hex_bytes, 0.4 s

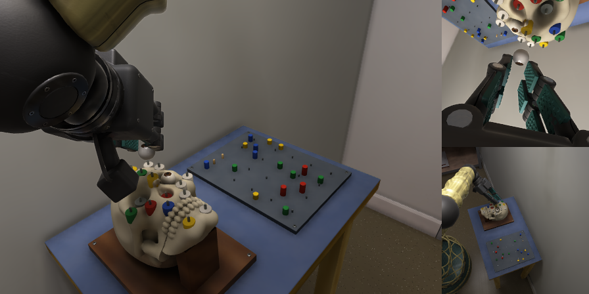R -108 192 347, 4 64 76, -100 1 4, 21. Camera 414, -3 54 84, 100 5 0

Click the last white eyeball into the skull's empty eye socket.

A258BA87999880596AD91
